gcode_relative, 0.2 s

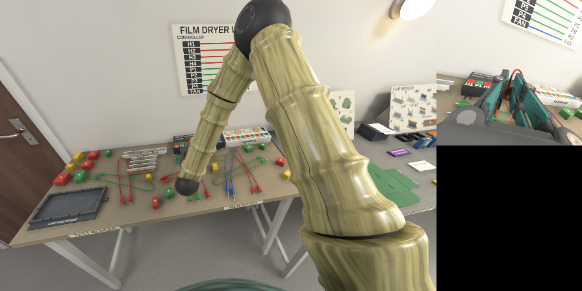R 746 -95 137, 96 -28 -4, -28 -96 0, 13. Base. Head -17 38. Camera 133 -25 610, 75 -23 -61, -29 -96 0

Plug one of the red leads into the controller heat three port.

G91 G1 X43.8 Y-13.1 Z-6.1 A0.2 B-0.4 C-2.8 S0.0
